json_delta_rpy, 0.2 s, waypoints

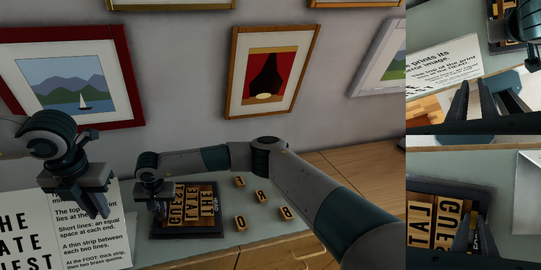R 559 58 49, 0 0 -100, 17 98 0, 15. L 476 191 254, 0 0 -100, -18 -98 0, 20. Base. Camera 166 -16 719, 77 -16 -62, -20 -98 0

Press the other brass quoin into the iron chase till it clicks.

{"right": {"position": {"x": -0.7, "y": 0.2, "z": -11.0}, "rotation": {"roll": 0.0, "pitch": -0.1, "yaw": 0.0}, "grip": 0.07}, "left": {"position": {"x": -0.3, "y": -0.1, "z": 0.1}, "rotation": {"roll": 0.1, "pitch": 0.0, "yaw": 0.0}}, "base": {"forward": 0.2, "left": 0.0, "turn_left": 0.0}}
